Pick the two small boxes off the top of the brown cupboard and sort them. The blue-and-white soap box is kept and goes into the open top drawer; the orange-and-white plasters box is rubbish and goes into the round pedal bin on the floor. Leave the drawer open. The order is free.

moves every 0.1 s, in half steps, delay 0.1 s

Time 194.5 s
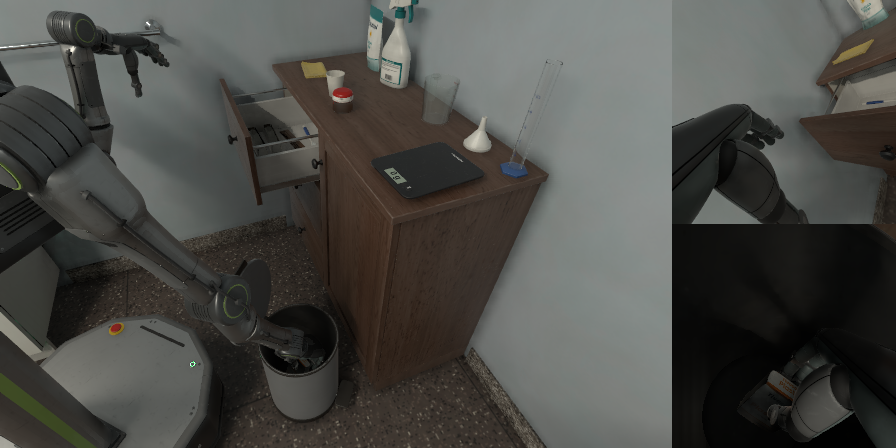C542 R467792402477596487564525572020t518534648i525572649m505572649r485571645l468570630e435658368 L360601526504595532467532411114t518513647i525376648m505375649r485375645l467377622e331635460

hold
hold
hold
Re503498508
R500496500
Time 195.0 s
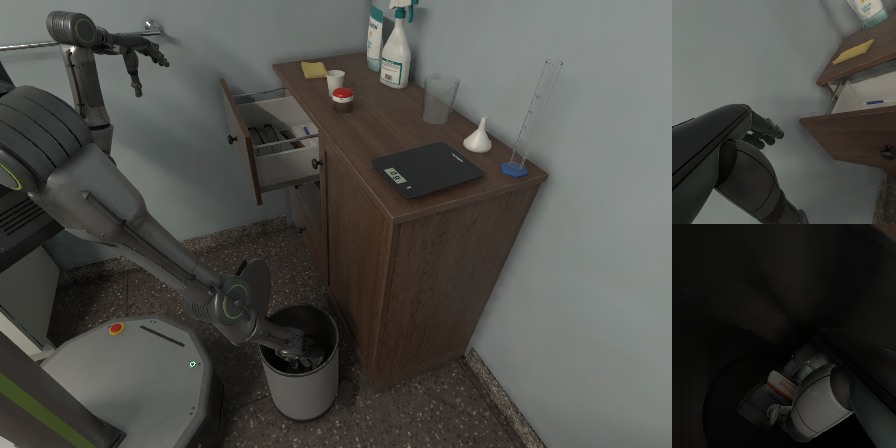C542 R467792402477596487564525572020t518534648i525572649m505572649r485571645l468570630e435658368 L360601526504595532467532411114t518513647i525376648m505375649r485375645l467377622e331635460

hold
hold
hold
R500496500t499522493i499489496m500495498r501496498
Rt499509498i500495499m500498500r500498499
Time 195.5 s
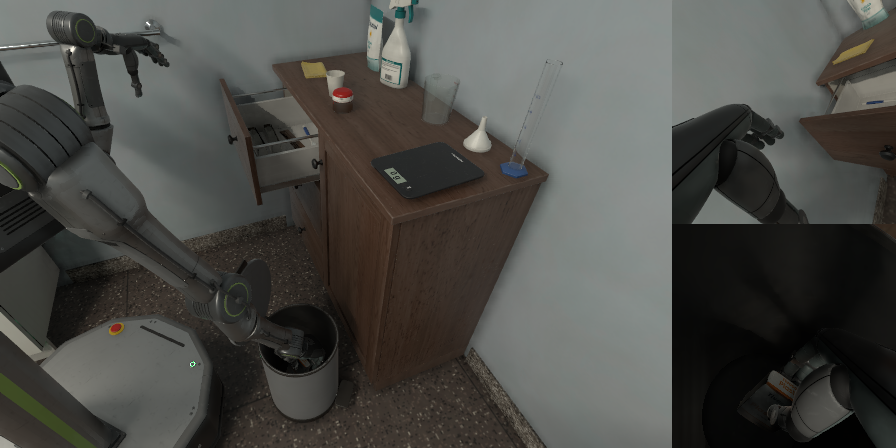C542 R467792402477596487564525572020t518534648i525572649m505572649r485571645l468570630e435658369 L360601526504595532467532411114t518513647i525376648m505375649r485375645l467377622e331635460

Rt500499500i501500500m500501500r500501500
Ri500501500l500501500
Rr500501500l500502500
Rt500500499i500501500m500501500r500501500
